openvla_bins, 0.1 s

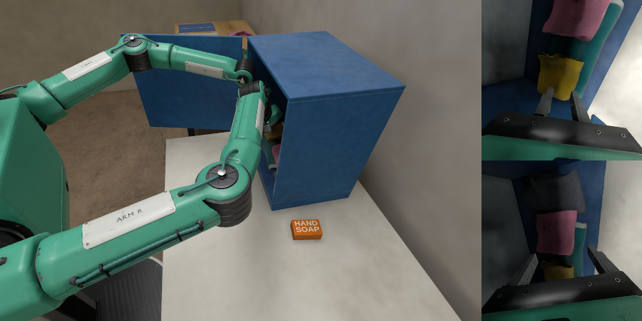R 122 -79 864, 41 55 72, -86 51 10, 96. L 100 -187 977, 42 56 72, -86 50 11, 32. Base. Camera 725, 0 -72 -70

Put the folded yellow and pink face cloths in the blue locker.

126 129 125 128 128 128 221 126 130 129 130 131 124 75 128 128 128
